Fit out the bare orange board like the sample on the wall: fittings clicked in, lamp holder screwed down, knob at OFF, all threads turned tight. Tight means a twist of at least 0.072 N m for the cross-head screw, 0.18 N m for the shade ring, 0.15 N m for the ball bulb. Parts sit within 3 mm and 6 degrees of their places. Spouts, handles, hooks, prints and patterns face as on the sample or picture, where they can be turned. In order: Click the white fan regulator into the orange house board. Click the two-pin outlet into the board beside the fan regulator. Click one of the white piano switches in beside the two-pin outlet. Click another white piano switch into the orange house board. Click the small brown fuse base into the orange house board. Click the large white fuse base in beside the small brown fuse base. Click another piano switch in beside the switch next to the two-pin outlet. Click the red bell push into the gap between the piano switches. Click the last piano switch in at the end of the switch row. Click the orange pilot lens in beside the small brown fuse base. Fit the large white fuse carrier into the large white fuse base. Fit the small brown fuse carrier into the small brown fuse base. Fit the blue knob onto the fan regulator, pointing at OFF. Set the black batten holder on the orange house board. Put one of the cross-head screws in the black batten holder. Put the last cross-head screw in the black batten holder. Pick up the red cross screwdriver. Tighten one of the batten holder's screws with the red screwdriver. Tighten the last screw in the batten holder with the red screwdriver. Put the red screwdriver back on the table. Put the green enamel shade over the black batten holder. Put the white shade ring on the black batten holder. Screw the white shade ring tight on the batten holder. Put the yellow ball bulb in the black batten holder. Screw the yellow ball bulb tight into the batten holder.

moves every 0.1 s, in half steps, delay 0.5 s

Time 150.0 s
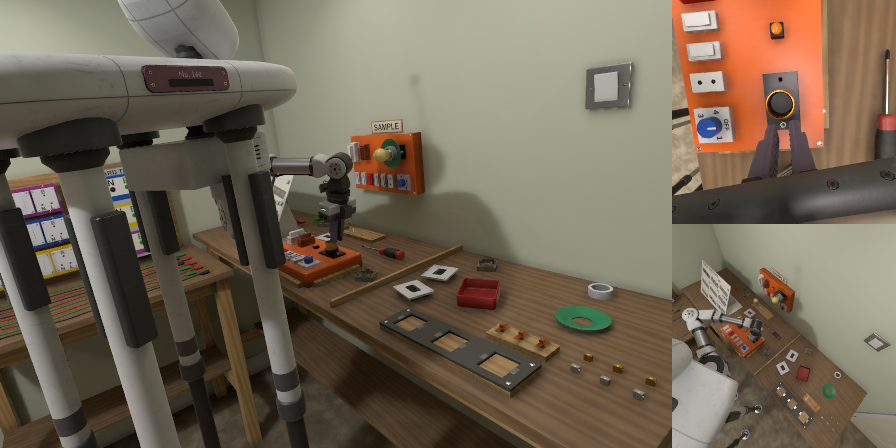C515 R484585548483597516567499574014e406523559

R505502544500392500500
R506502546502392501500
R507502549502392501500
R509502551500392500500
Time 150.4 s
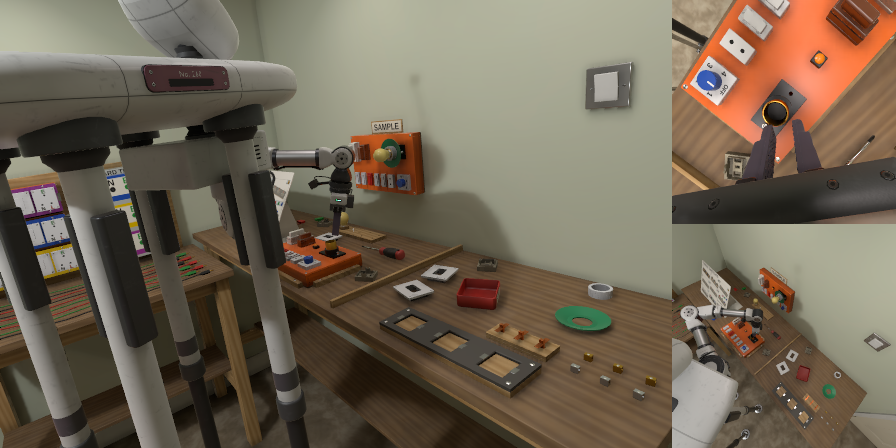C515 R484583555478597500496500600021e408519558

R509504556500392500500
R510506559502392501500
R512506564502390501500
R512506568501390498500
